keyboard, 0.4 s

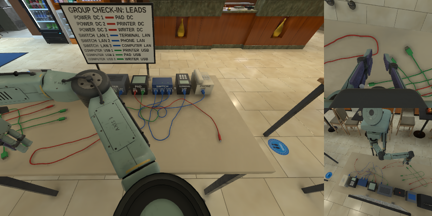R -550 419 205, 0 100 0, -99 0 -11, 30. Base. Head 0 46. Camera 1295, 0 72 70, 100 0 0

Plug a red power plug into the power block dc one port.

B 1 10 0.0
